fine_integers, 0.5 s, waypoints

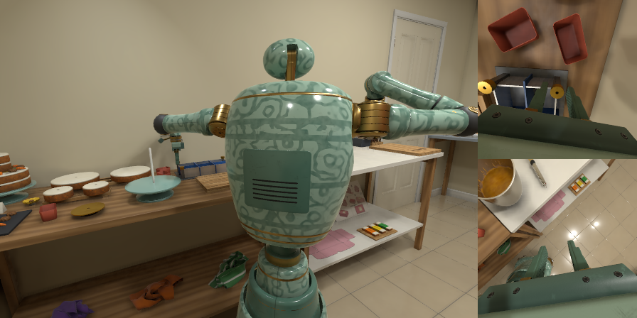R 409 -293 1110, 40 2 -91, 25 -96 9, 40. L 369 688 922, -1 0 -100, 81 59 -1, 36. Base. Camera -697 -114 1222, 91 35 -22, 35 -93 -3
40901,-29322,110985,30073,4093,6374,4043,36925,68811,92245,-14173,-27882,60,3622,0,0,0

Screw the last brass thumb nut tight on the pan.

40892,-29312,110994,30076,4093,6377,4043,37041,68853,92294,-21298,-22947,150,22,-3,-11,-3
